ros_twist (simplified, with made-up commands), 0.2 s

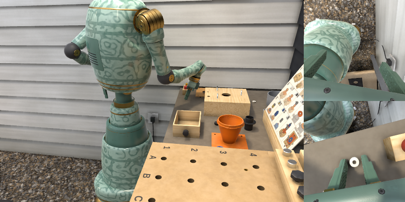R 394 -108 737, -24 25 -94, 72 69 1, 30. L 45 266 728, 6 -10 -99, 91 40 1, 110. Base. Camera -647 -1344 1395, 49 78 -39, 84 -54 -4

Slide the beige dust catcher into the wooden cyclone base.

right_twist: {linear: {x: 0.000, y: 0.000, z: 0.000}, angular: {x: 0.00, y: 0.00, z: 0.00}}
right_gripper: {position: 0.030}
left_twist: {linear: {x: 0.000, y: 0.000, z: 0.000}, angular: {x: 0.00, y: 0.00, z: 0.00}}
left_gripper: {position: 0.110}
cmd_vel: {linear: {x: 0.000, y: 0.000}, angular: {z: 0.00}}
